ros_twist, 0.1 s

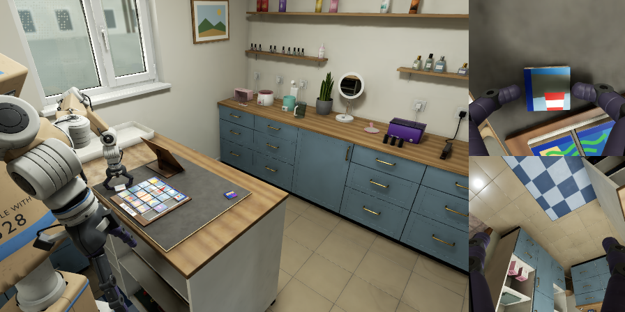R 439 -133 1249, 27 11 -96, -39 92 0, 126, tips 0 -74 146, 0 74 147. L -105 605 860, -13 16 -98, 78 63 0, 53, tips 0 34 133, 0 -35 134. Base. Camera 703 -439 1675, -18 86 -47, 98 20 0

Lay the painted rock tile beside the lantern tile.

right_twist: {linear: {x: 0.000, y: 0.000, z: 0.000}, angular: {x: 0.00, y: 0.00, z: 0.00}}
right_gripper: {position: 0.126}
right_thumb: {thumb_x: 0.000, thumb_y: 0.000, thumb_z: 0.000}
right_index: {index_x: 0.000, index_y: 0.000, index_z: 0.000}
left_twist: {linear: {x: 0.000, y: 0.000, z: 0.000}, angular: {x: 0.00, y: 0.00, z: 0.00}}
left_gripper: {position: 0.042}
left_thumb: {thumb_x: 0.000, thumb_y: 0.000, thumb_z: 0.000}
left_index: {index_x: 0.000, index_y: 0.000, index_z: 0.000}
cmd_vel: {linear: {x: 0.000, y: 0.000}, angular: {z: 0.00}}
